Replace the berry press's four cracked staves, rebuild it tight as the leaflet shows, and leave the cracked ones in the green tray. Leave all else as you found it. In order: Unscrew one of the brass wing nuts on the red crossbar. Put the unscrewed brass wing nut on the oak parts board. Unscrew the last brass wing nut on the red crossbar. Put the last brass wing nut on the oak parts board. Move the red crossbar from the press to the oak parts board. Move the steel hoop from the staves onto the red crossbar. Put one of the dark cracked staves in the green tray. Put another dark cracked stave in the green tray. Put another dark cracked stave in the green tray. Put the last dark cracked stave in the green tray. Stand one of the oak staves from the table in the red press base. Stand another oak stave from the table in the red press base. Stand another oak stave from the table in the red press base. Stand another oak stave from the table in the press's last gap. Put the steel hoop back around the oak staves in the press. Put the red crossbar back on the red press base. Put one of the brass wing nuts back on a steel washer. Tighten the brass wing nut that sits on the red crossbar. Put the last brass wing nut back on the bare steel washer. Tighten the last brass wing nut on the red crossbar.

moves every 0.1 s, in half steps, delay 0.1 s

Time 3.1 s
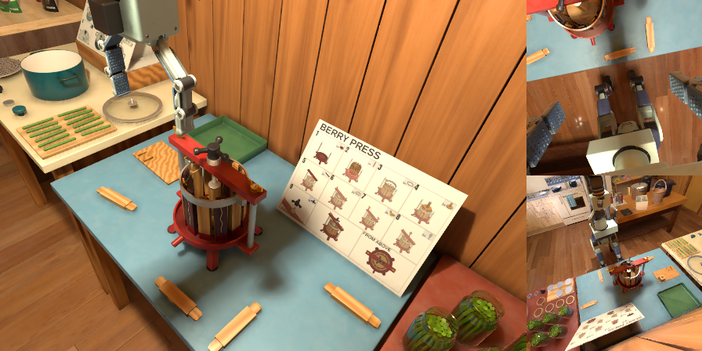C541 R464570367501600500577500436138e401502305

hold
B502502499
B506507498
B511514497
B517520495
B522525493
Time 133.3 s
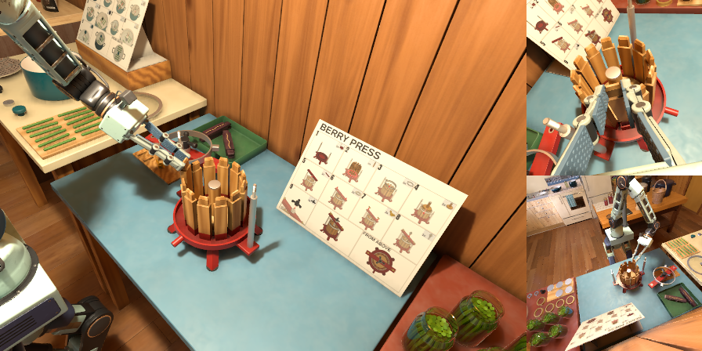C541 R459634419580557481477500403022e402527375

R498522504
R500536500
R500542500
R500536500
R500522498
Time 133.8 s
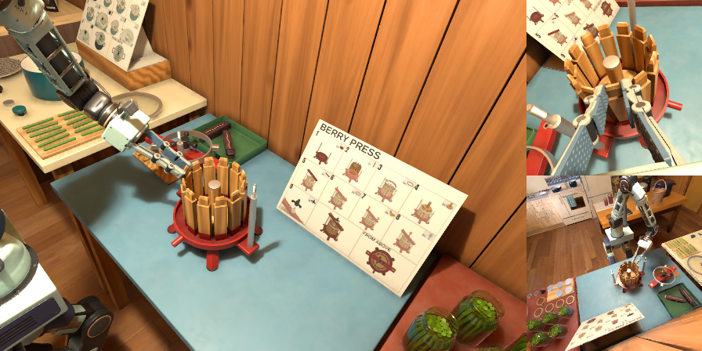C541 R459642420580557482477501403022e405530381

hold
hold
hold
R500506500500500502510
R500506500500500502505
R500506500
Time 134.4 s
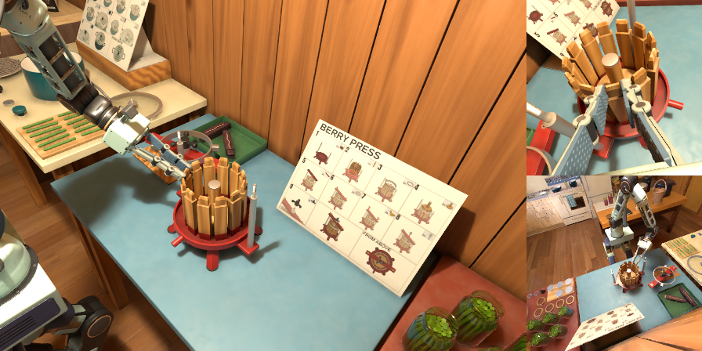C541 R459643419580557482477501403022e405531383

hold
hold
hold
R500476498
R500450500
R498432500
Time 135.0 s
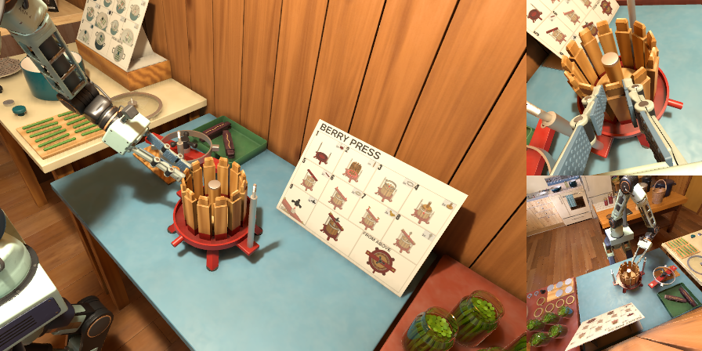C541 R459642419580557482477501403027e405530381

R492436503500500500503
R470460517498500500503
R446490533494496501504
R433516544471480507500
R431528549451464509500
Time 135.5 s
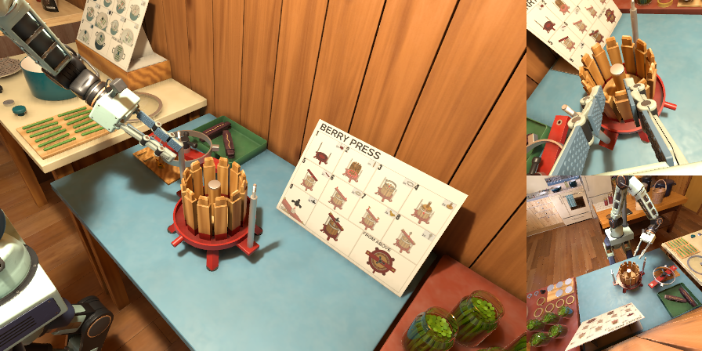C541 R452630423580558482479499402031e400526374

R430536555441456502500
R434540560442452494503
R440542558447452485500e485562593
R450542555456450478500e477564586
R459544550460450474500
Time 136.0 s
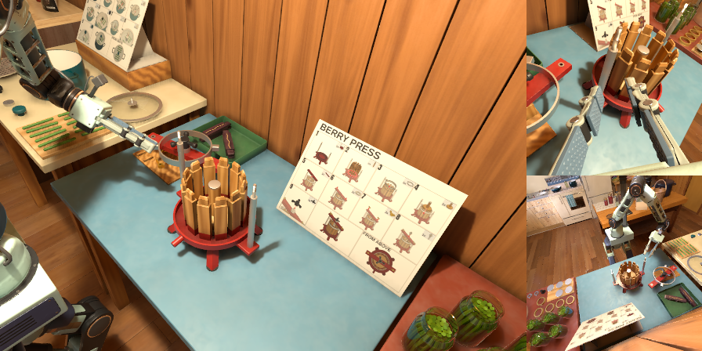C541 R434639438587547488515450415034e398539396

R465544545462450474500
R470546543464450474500
R474544540466450475500
R476546538466450475500
R479544534469452473500
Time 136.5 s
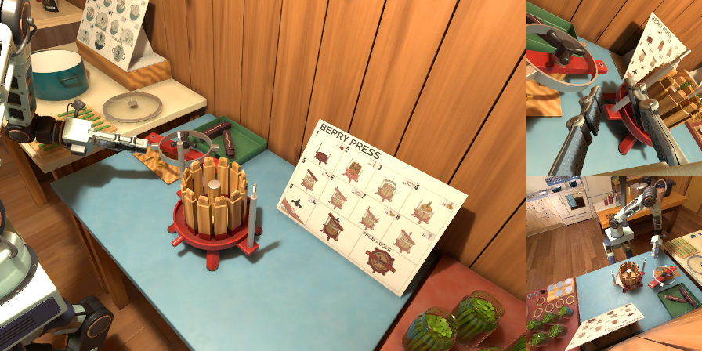C541 R424651451595524519531418451034e387556414

R483542532473452471500
R483542530475450471500
R485540529479450472500
R487536527482452474500e482554522
R489536527486452475500
